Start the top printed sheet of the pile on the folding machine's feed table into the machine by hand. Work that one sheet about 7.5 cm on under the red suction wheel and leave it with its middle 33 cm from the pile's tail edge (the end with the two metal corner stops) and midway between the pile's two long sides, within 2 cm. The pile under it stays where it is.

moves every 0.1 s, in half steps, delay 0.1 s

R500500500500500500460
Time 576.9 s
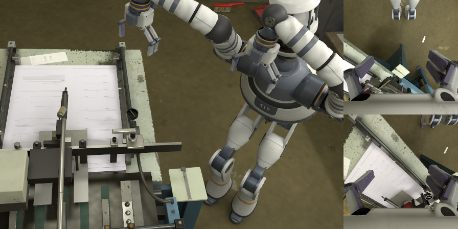C547 R494709523500600500581500442120e556675508 L586700482500600500581500442120e640670453

R491506493497504504460
R478516482495510507460
R464530470492516513500
R452542460489522519460
R445546453487526520460
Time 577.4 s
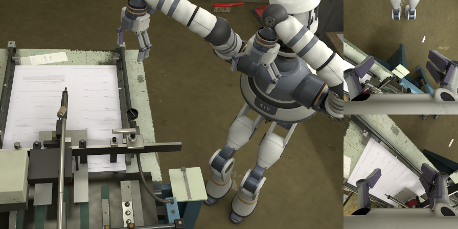C547 R488714518492600496574503433076e555677506 L586700482500600500581500442120e640670453

R441548448486528522460e496534471
R441548448486528524460e497538467
R441550450486528524463e501540468
R441548450486530524500e500538472
R441550448484528524500e500542472
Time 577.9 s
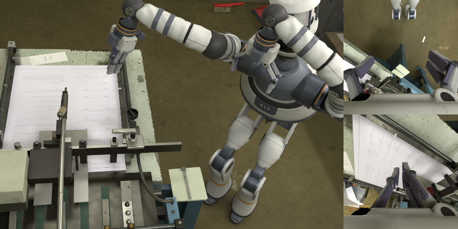C547 R473727506472595489555507417000e554686499 L586700482500600500581500442120e640670453

R443548449484528524500
R443548449486528524500
R444548447486528524500
R444548447486528524500
R446550447486528524500e500558476
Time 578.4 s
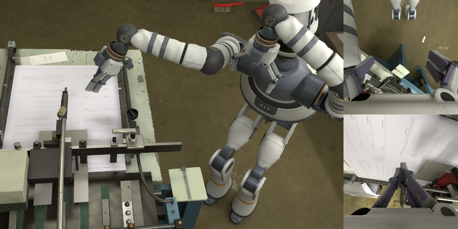C547 R459739493452587488532504405000e553697493 L586700482500600500581500442120e640670453

R447550447486528524500e497562477
R453544448489522519500e492552487
R462538456492512511500e486538496
R473530465e482528501
R480520475497500504500
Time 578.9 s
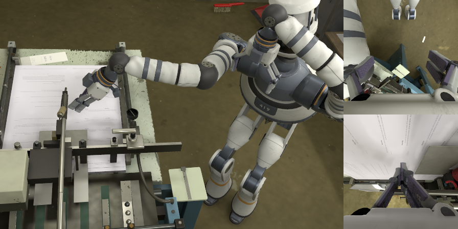C547 R448749481440579490516500401000e550709491 L586700482500600500581500442120e640670453

R488514484
hold
hold
hold
R500502500
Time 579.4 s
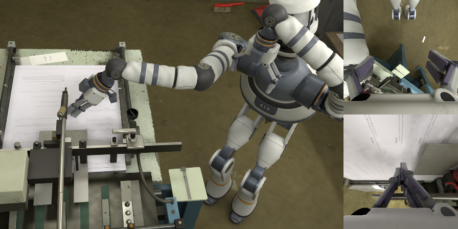C547 R446751479439579490517500401000e548710491 L586700482500600500581500442120e640670453

R498506500
R498510500
R500510500
R500510500
R500508500
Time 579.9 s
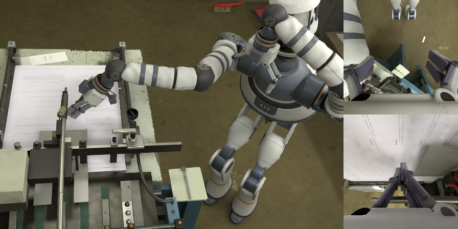C547 R446753479439579490517500401000e548711491 L586700482500600500581500442120e640670453

R500510500
R500510500
R500510500
R500510500
R500510500
